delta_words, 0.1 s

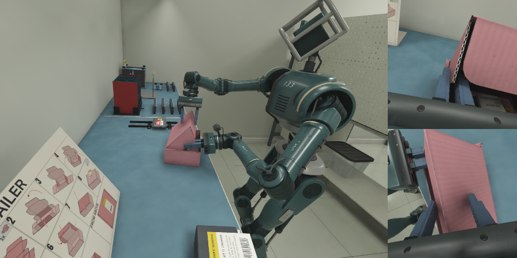R 9 364 891, 0 94 -35, -100 2 3, 54. L 11 427 782, -98 18 1, 1 -4 100, 10. Base. Camera 532, 4 41 91, 100 -9 0

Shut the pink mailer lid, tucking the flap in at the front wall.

R left 1 down 3 away 2 tipaway 0 close 1 L right 30 up 5 near 1 tipaway 0 open 14 B500500500
